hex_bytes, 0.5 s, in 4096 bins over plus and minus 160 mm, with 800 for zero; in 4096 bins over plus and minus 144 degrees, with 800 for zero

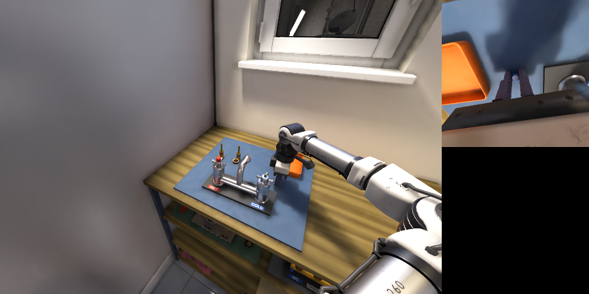R 233 503 473, 0 100 1, -40 1 -92, 17. Base. Camera 526, 0 58 82, 100 0 0

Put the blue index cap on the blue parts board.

80B7FC7F6802802803AAF800800800
